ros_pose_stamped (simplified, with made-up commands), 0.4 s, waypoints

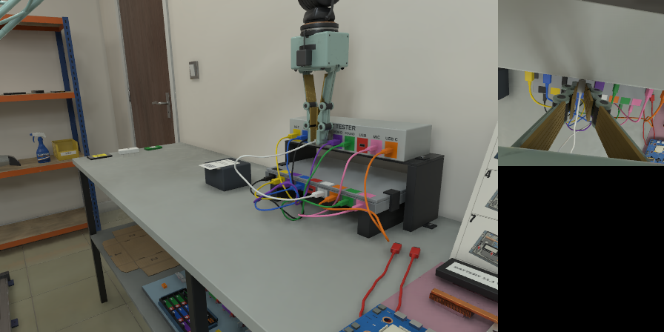R 917 -316 197, 0 0 -100, 0 -100 0, 15. Camera 268 -917 343, 56 79 -25, 81 -59 -4
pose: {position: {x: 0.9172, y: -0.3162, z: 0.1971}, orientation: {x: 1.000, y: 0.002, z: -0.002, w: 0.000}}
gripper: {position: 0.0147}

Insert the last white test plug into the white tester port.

pose: {position: {x: 0.9269, y: -0.3170, z: 0.1974}, orientation: {x: 1.000, y: 0.002, z: 0.000, w: 0.001}}
gripper: {position: 0.0000}
